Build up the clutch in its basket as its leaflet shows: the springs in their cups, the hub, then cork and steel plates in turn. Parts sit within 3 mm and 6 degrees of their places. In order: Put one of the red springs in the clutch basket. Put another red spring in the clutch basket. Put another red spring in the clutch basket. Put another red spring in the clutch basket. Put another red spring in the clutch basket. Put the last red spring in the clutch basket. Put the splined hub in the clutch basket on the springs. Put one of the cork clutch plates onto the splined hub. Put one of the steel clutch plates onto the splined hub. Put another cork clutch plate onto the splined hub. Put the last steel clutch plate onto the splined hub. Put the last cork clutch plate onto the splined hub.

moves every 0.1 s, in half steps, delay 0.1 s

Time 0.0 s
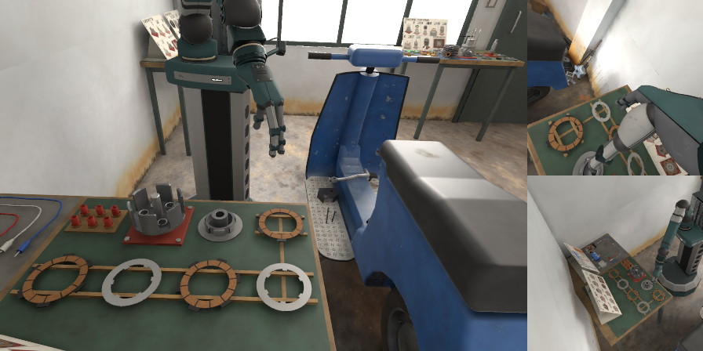C533 R499565383501600500535500406096t515488623i521606624m504606625e458466479

hold
R500496500
R500488500e500488500
R500474500e500474500
R500462500e500464500
R500454500e499458502
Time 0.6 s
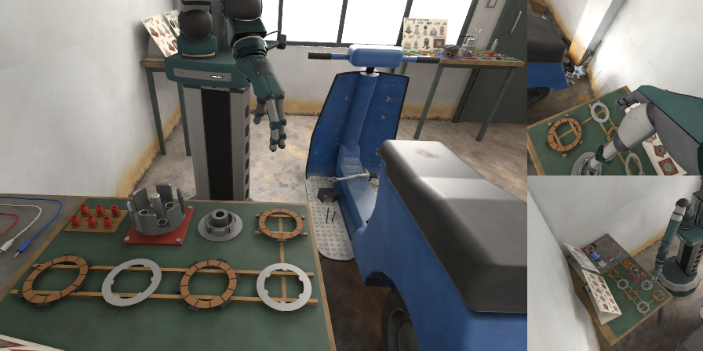C533 R499561383501600500535500406096t515488623i521606624m504606625e458463479

R500448500e498454503
R499454502e499456502
R499460502e500460500
R498460499e500462500
R500462500e500462500
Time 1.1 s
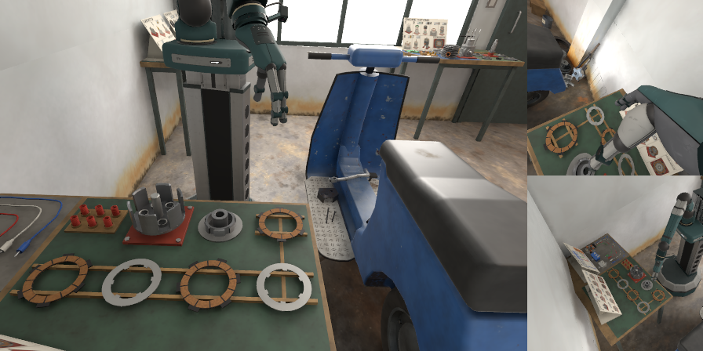C533 R499547383501600500535500406096t515488623i521606624m504606625e458449480

R500462500e500460500
R500460500e500460500
R500460500e500460500
R500460500e500460500
R500460500e500460500
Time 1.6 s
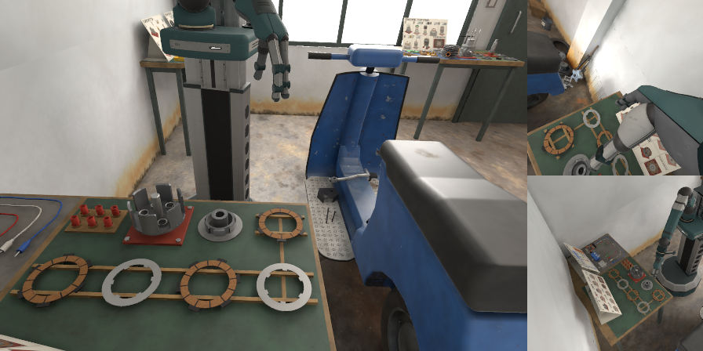C533 R499536383501600500535500406096t515488623i521606624m504606625e458438480

R500460500e500460500
R500460500e500460500
R500462500e500460500
R500466500e500462497
R499476502e501468496
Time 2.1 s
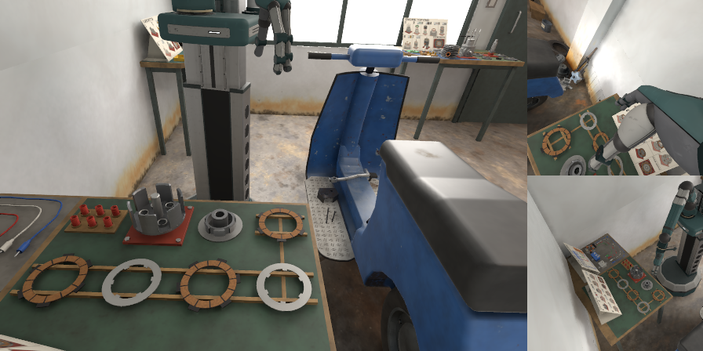C533 R499526383501600500535500406096t515488623i521606624m504606625e458429480

Re501482496
R498498499
hold
R500498500
hold
hold
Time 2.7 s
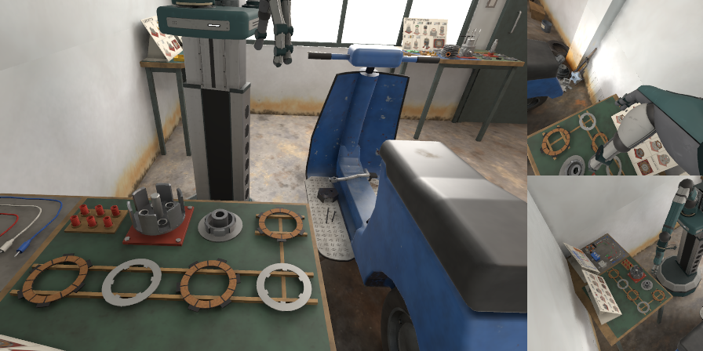C533 R499524383501600500535500406096t515488623i521606624m504606625e458425479

Ri499500500m500496500
Ri497500500m500476497
Ri496500500m501449480
Ri495500500m502445456
Rm502465456
Rm501487473
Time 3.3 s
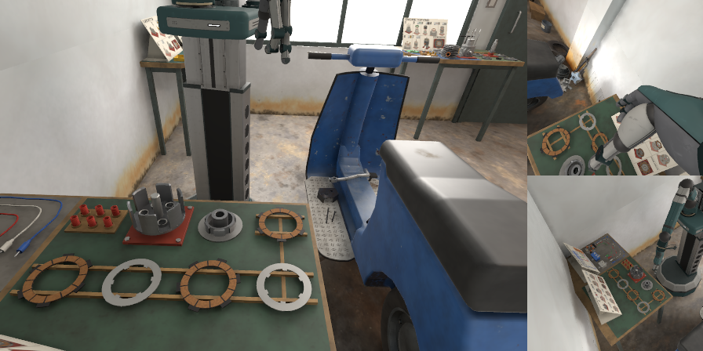C533 R499524383501600500535500406078t515488623i517605624m505556605e458425479

hold
Rm500499495
hold
Rt500503501i500494501
R487510500499500502500t500512502i500483502
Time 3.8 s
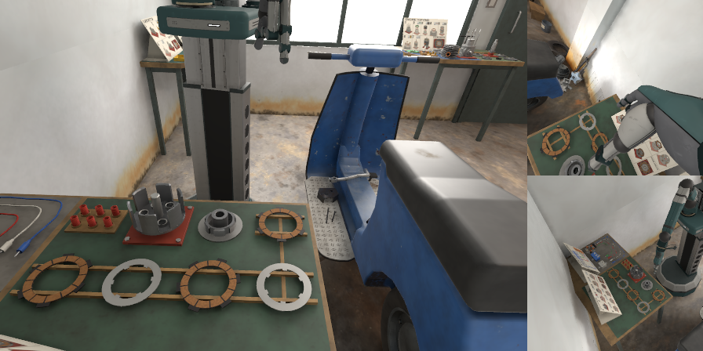C533 R499524383501600500535500406071t515488623i515605624m506543575e458425479

R472522501t500511501i500484501
R449538504498500506500t500512500i500487500
R431554505497500508500t500509500i500489500
R421564508496502509500t500511500i500487500
R417566510496502509500t500512500i500488500
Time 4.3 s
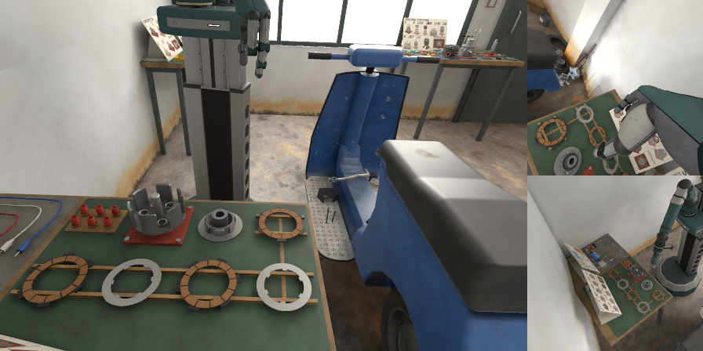C533 R487534384496600498534500406044t515504625i515583625m506543575e455426476

R415566513496502509500t500510500i500488500
R414568518496500509500t500510500i500495500
R417568520496500509500t500509500i500495500
R419570521497500510500t500509500i500496500
R417570523497500510500t500501499i500496499
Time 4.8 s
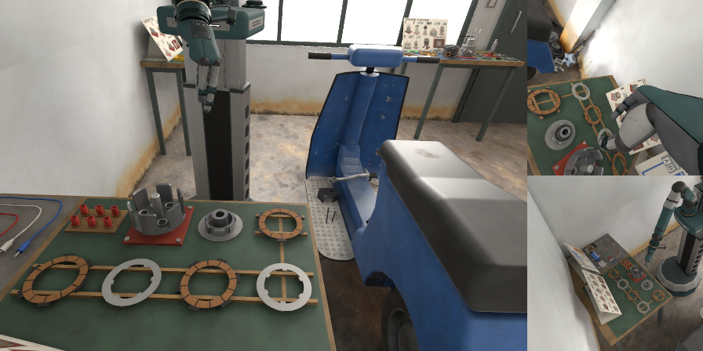C533 R464553388487599494533499406022t515520625i515570625m506543574e448431469

R419570527497502510500t501511498i502485497m500500498
R420572532497502510500t500502500i500498500m500501500
R423572532497500510500t501514497i501489497m500500498
R426570532499500512500t499499501i498507502m500500501
R431566535499500512500i499506501
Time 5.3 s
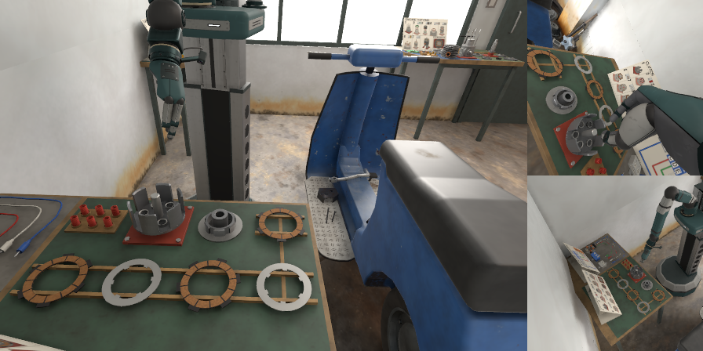C533 R445571395478597492532499405010t516528624i516561624m506544573e442439462

R445552529498500509500
R463536519498500506500
R479518511
hold
hold
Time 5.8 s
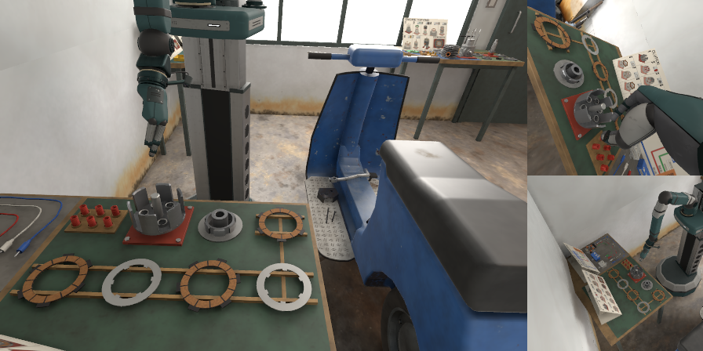C533 R432583402471595491532500405014t515526625i515567625m506544574e436447456

hold
R500500500500500500500
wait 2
B500500502
B500500509
B500500521
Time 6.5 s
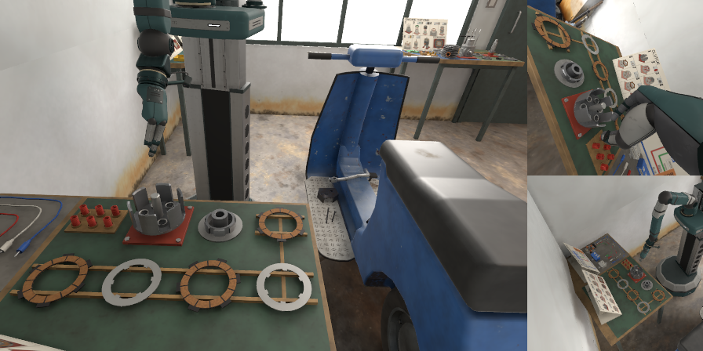C533 R433583402471595491533500405014t515526625i515567625m506544574e436447456

B500500534
B500500545
R502500501 B500500554
B500500562
B500500568
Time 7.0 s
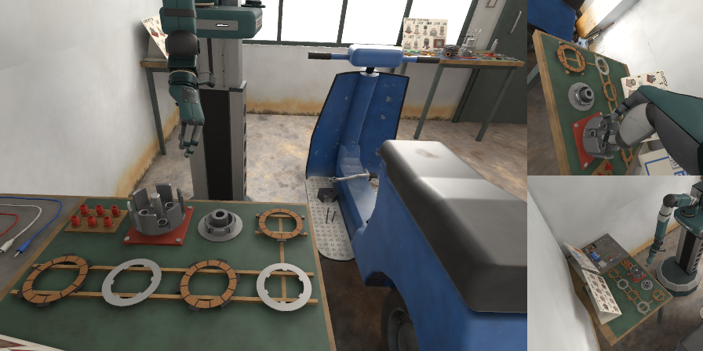C533 R455583402473595486547500412014t515526625i515567625m506544574e448447456

B500500573
R501500498 B500500576
B500500575
B500500573
B500500570
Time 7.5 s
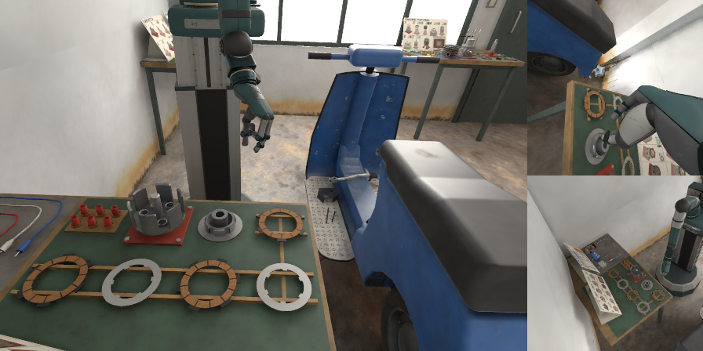C533 R498583412479595479572500431014t515526625i515567625m506544574e476447462

B500500564
B500500556
R499500502 B500500547
B500500536
B500500525
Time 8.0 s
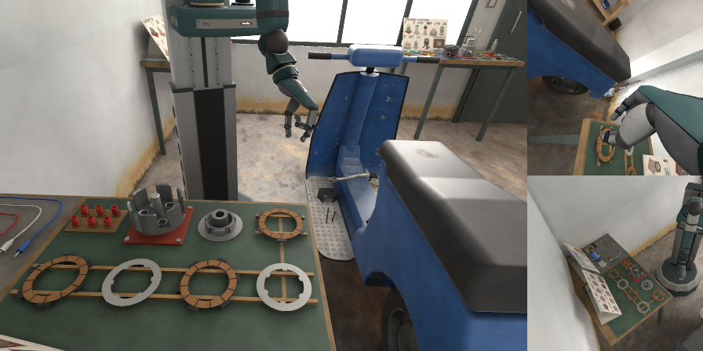C533 R523583426483595475584500446014t515526625i515567625m506544574e492447470

R498500499 B500500513
B504500508
R498500499 B515500517
B530501534
R505504496 B543502549
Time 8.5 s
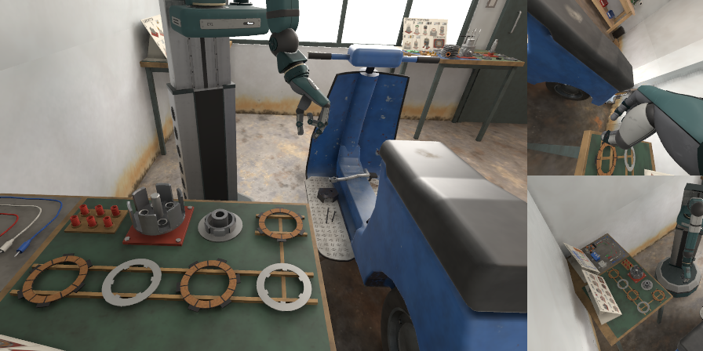C533 R534583427486595473588500453014t515526625i515567625m506544574e500447468

B552503559
R503500500 B556503563
B555503562
B550503558
B541502548
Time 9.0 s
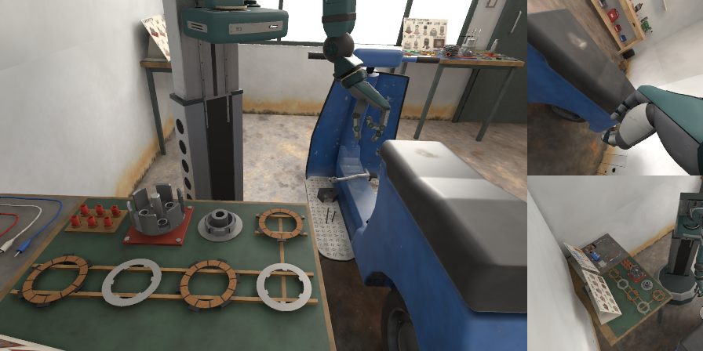C533 R571583425491595471596500473014t515526625i515567625m506544574e525447460

B529501532
R497498500 B515500516
R496498499
hold
hold
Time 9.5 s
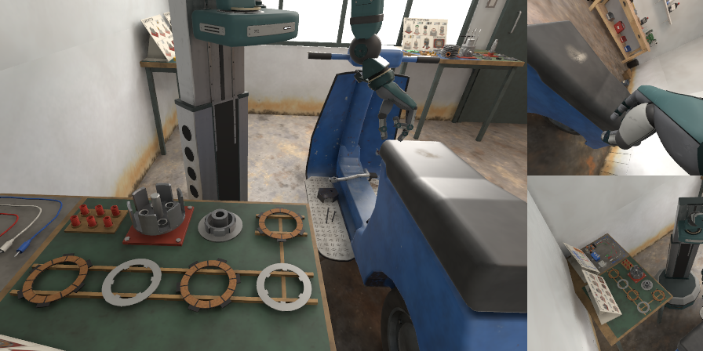C533 R585583427494595470598500481014t515526625i515567625m506544574e540447457

hold
R500500500
hold
hold
hold
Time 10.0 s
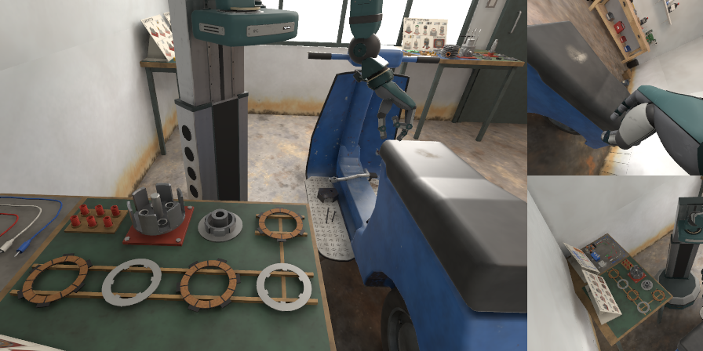C533 R585583427494595470598500481014t515526625i515567625m506544574e540447457

R490502483500504500500
R479502464500508500500
R465502443500514500500
R452504428498518499500
R442506421497520500500
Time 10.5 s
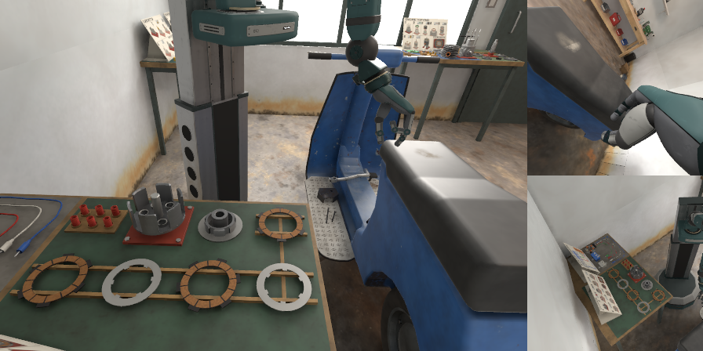C533 R579584418491595471596500473014t515526625i515567625m506544574e537447453

R436504416497522500500
R432504418497522500500
R428504420499522502500
R422506424499522502500
R419506428497522500500
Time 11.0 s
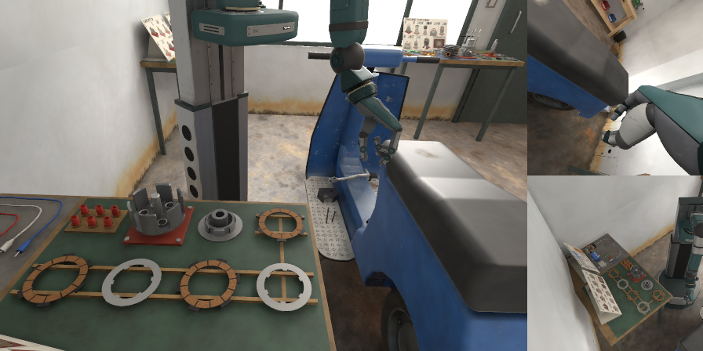C533 R559586394485595472588500452014t515526625i515567625m506544574e525450439

R415504430497522500500
R412504434497520500500
R410504440499520502500
R408504443499520502500
R405506446497520500500
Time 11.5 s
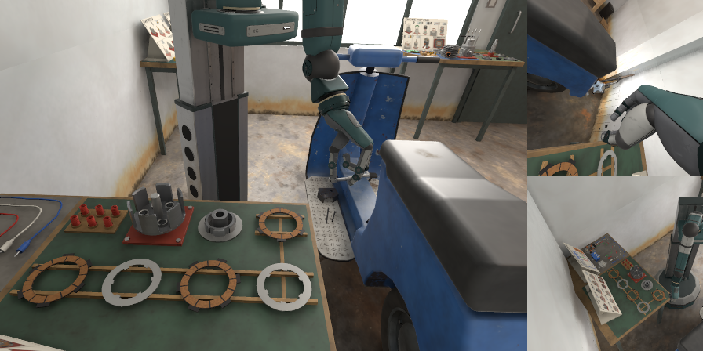C533 R536587377479594474576500435014t515526625i515567625m506544574e512451429

R402506451497522500500
R401504455499520502500
R400504459499520502500
R398504465499520502500
R396504469499520502500
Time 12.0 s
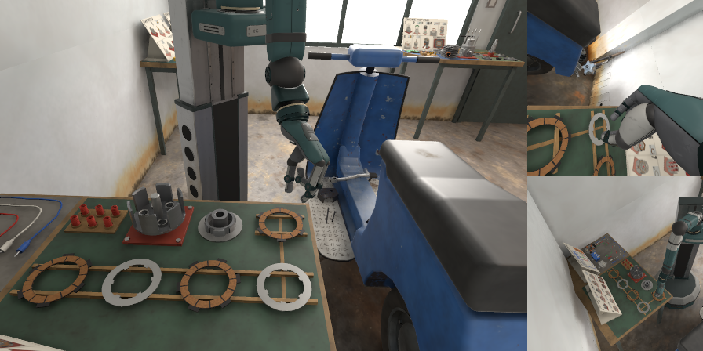C533 R510588366473594478562499421014t515526625i515567625m506544574e497453423

R395504473499520502500
R394506477499520502500
R392506483499520502500
R391504488499520502500
R392504491499520502500
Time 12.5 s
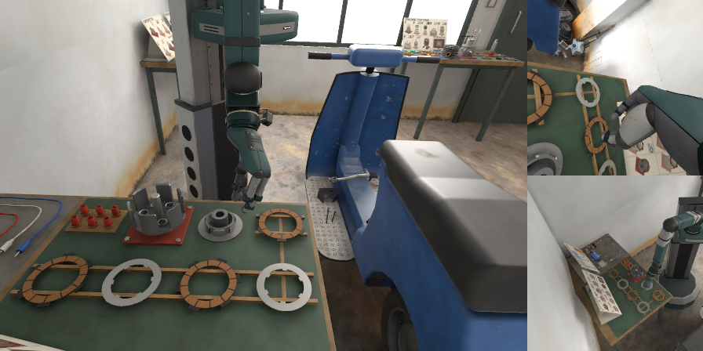C533 R481590360468593483545499411014t515526625i515567625m506544574e481455420

R392504496499520502500
R392504501499520502500
R391504505498520503500
R393504509499520502500
R394504515499520502500
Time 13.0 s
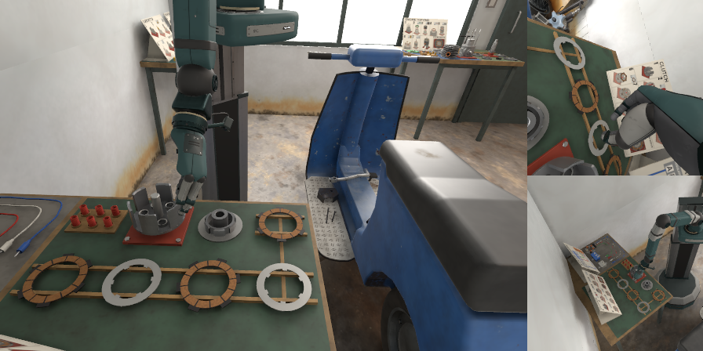C533 R452591361464593489527499404014t515526625i515567625m506544574e465457420

R393504519499520502500
R395504523499520502500
R397504527500520503500
R396506531500520503500
R398506535500520503500
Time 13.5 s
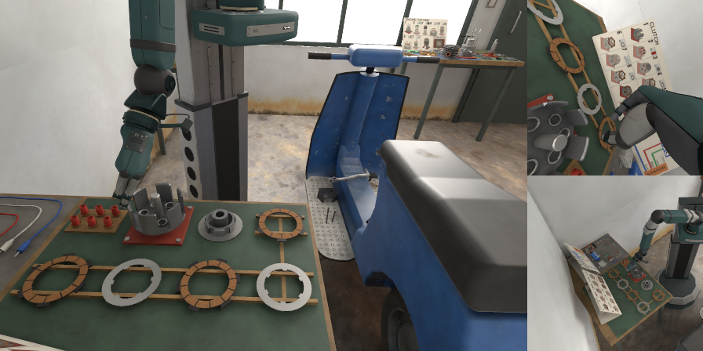C533 R424592367461592496508499400014t515526625i515567625m506544574e450459424

R400504539500520503500
R405510543500520503500
R412520544500518503500
R437548533500512503500
R465570519499506502500
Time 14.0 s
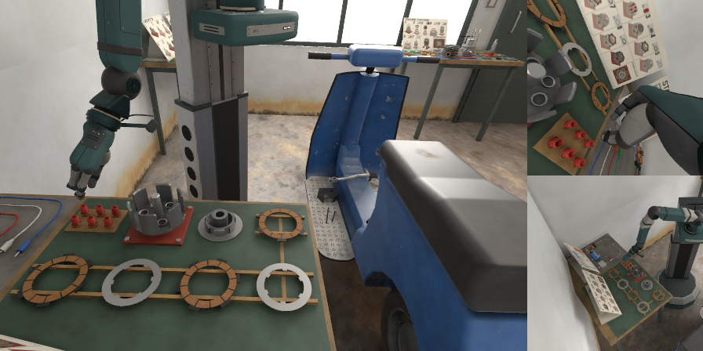C533 R401598377460592502492499400014t515526625i515567625m506544574e436465428

R486564509
R495544504
R499522502500500500500
hold
hold
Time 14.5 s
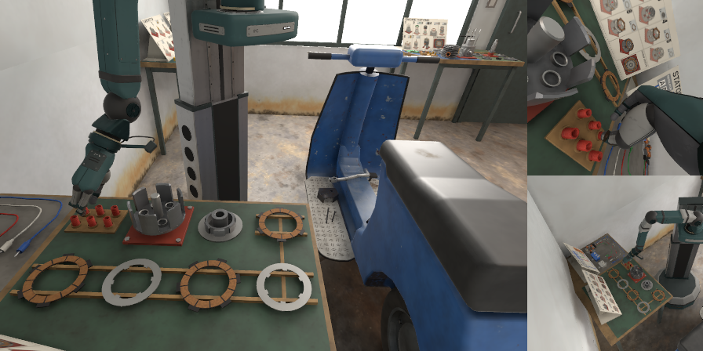C533 R399609378459591503490499400014t515526625i515567625m506544574e433475427

hold
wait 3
R498518499
R496534495
R498538496
R498534499t500507500i500496500
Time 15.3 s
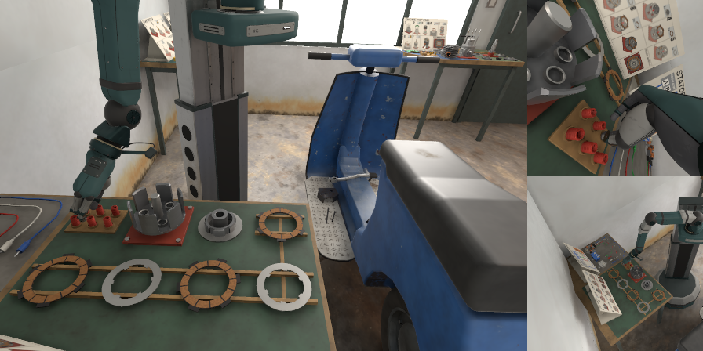C533 R399615378459591503490499400014t515526625i515567625m506544574e433481426

R500520500
Ri500496500
Rt500505500i500496500
Ri500496500
Rt500501500i500499500
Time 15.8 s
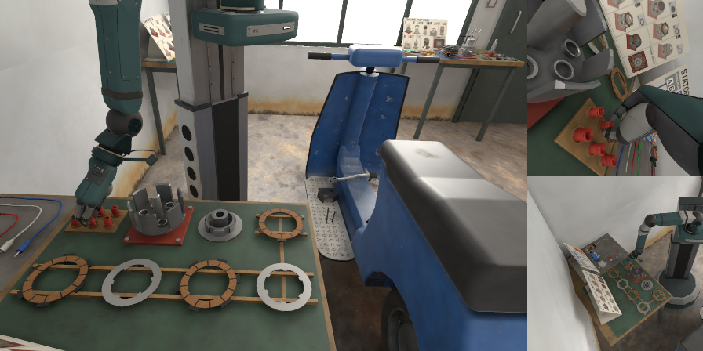C533 R399617378459591503490499400004t515534625i515562626m506544574e433483426

R500500500t501505498i501495498m500500499
Rt501510496i501491497m500500497
Rt501513495i501489496
R500496500t501510497i501491497m500500497
R500480500t500508498i501492498m500500497
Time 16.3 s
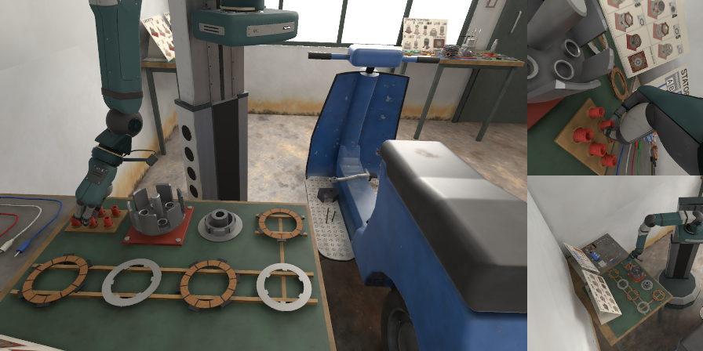C533 R399617378459591503490499400002t515535624i516561625m506544571e433483426

R500460500t500507498i501493498m500500497
R502432501t500506498i501494498m500500497
R506414499i501495498m500500497
R533418493500494500500t501505499i501495499m500500497
R564438486500488500500m500500497
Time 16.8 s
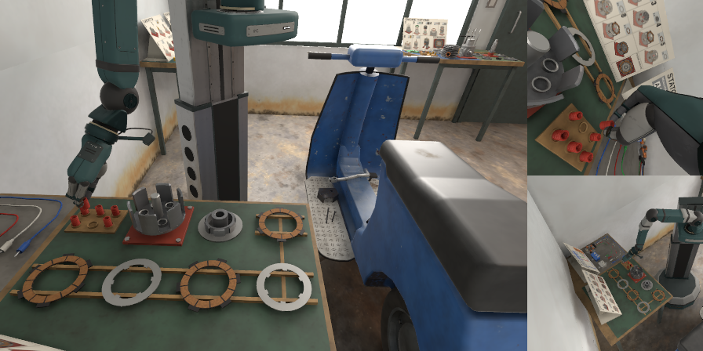C533 R402599377459591501492498400003t515535624i516561625m506544567e436466428

R586466482500482500500
R600490483500480500500i500495499
R607500488500478500500
R609502492501478498500t500505499m500500501
R604504496501480498500t500504499
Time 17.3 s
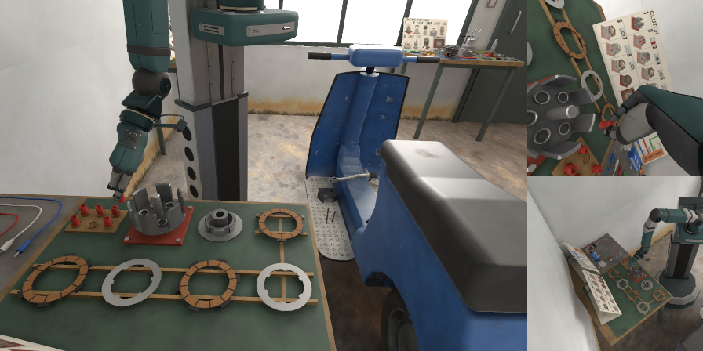C533 R428595373459591494511498401003t515535624i515561626m506544565e450460423

R594510499500482500500
R560522500500488500500i501496498
R526532499
R508522499
R503506500
